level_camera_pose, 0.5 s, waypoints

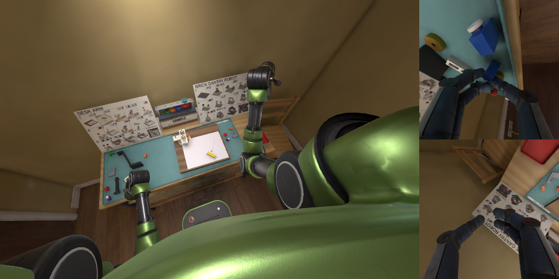R 263 482 621, 19 81 55, -54 55 -64, 15, tips 0 -16 145, 12 15 146, -12 15 147. L -459 847 158, -55 79 27, -14 23 -96, 1, tips 0 10 144, 12 -15 147, -12 -2 142. Base. Camera 891, 0 87 50, 100 0 0
R566621405519581555446555436015t500500500i500500500m500500500 L385712290445579527486523404001t500500500i500500500m500500500 B500500500

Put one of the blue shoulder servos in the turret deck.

Rm500499500 L398685308458566562450541423000t500490496i500518493m500501500
